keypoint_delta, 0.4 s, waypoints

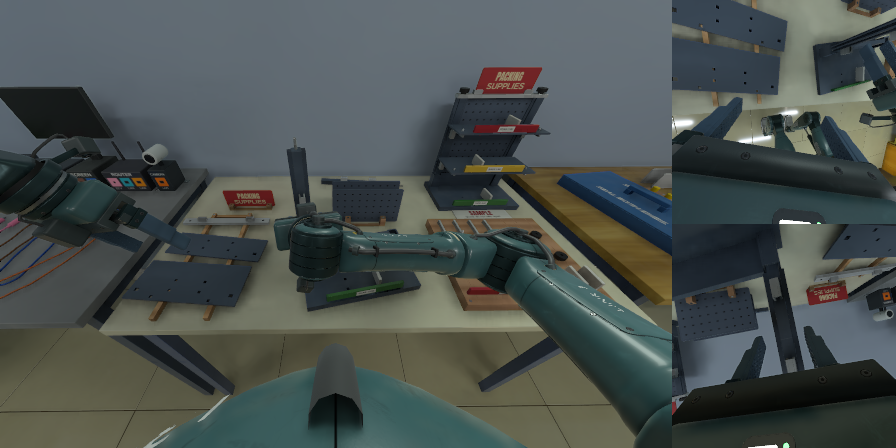R -64 317 365, -18 49 85, -98 0 -21, 54. L -294 267 252, 34 91 25, 93 -29 -21, 110. Base. Head 0 42. Camera 477, 0 67 74, 100 0 0

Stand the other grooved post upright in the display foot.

R552466470505526483504501502 L501500499498502501498499503 B500500500
